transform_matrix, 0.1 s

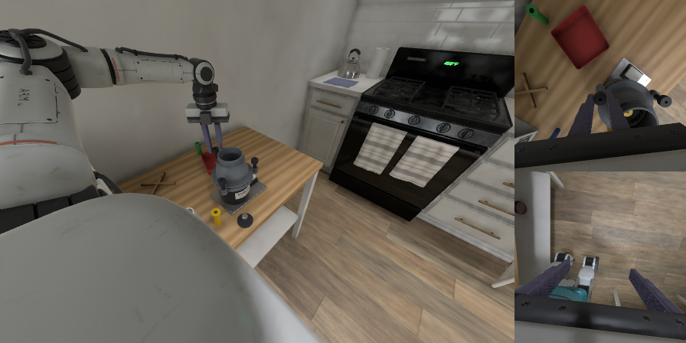R 312 -203 355, 0 0 -100, 0 -100 0, 128. L 401 551 194, 1 0 -100, 72 -70 0, 27. Base. Head 45 42. Camera 129 59 564, 53 52 -67, 71 -71 0
right matrix: 1.000 0.000 0.000 0.312 0.000 -1.000 0.001 -0.203 0.000 -0.001 -1.000 0.355; gripper: 0.128
left matrix: 0.696 0.718 0.009 0.401 0.718 -0.696 0.004 0.551 0.009 0.003 -1.000 0.194; gripper: 0.027
base: 0.000 0.000 0.000
head: 0.783 0.732

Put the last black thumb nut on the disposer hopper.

left matrix: 0.695 0.719 0.008 0.401 0.719 -0.695 0.004 0.551 0.009 0.003 -1.000 0.192; gripper: 0.000
